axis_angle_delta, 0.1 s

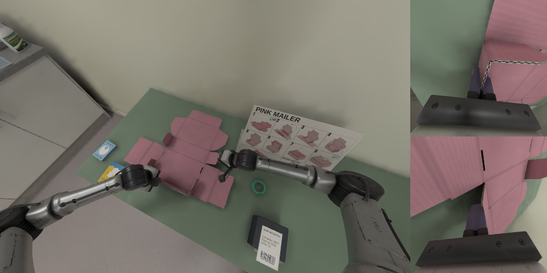R 446 -68 46, 27 59 -76, 31 70 64, 0. L 351 233 47, 16 -9 -98, 90 -39 18, 2. Base. Head 0 62. Camera 225 0 713, 47 0 -88, 0 -100 0

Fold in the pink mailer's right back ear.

right position: 1.6 3.6 1.1; rotation: -0.28 0.69 -0.66 0.1
left position: -0.2 -0.4 -0.3; rotation: 0.54 -0.27 -0.80 1.9; gripper: 0.0
base: 0.0 0.0 0.0
head: 0.2 0.0
